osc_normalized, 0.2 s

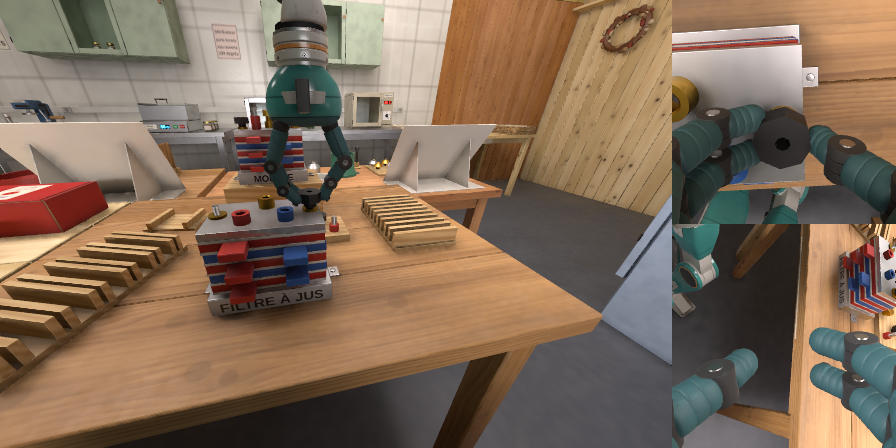R 297 -224 280, -10 73 -68, 55 61 57, 30, tips 0 -24 145, 12 23 147, -12 23 146. L 445 219 151, 0 -1 -100, 55 -84 1, 22, tips 0 21 145, 12 -19 146, -12 -19 146. Base. Head 28 27. Camera 190 43 254, 79 42 -45, 47 -88 0

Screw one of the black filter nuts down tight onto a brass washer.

[0.000, 0.000, 0.000, 0.000, 0.000, 0.000, 0.52, 0.000, 0.000, 0.000, 0.000, 0.000, 0.000, 0.000, 0.000, 0.000, 0.000, -0.002, -0.006, 0.005, -0.014, -0.660, 0.88, 0.000, 0.007, 0.000, 0.000, 0.000, 0.000, 0.000, 0.000, 0.000, 0.000, 0.000, 0.000, 0.000, 0.000]
